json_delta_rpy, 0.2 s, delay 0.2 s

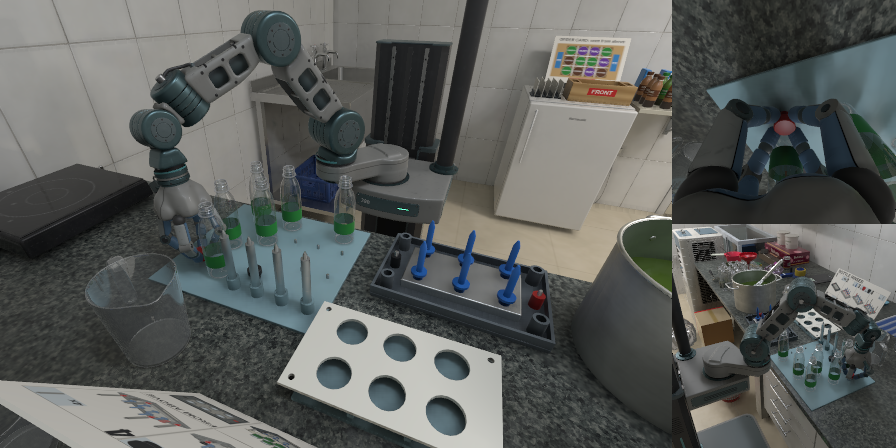R 563 -266 38, 4 15 -99, -51 85 11, 23, tips 0 -20 156, 21 0 157, 0 22 157, -21 0 157. Base. Camera 978 228 484, -77 -32 -55, -39 92 1

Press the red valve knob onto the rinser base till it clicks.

{"arm": {"position": {"x": 0.2, "y": -0.2, "z": 44.8}, "grip": 0.05}}
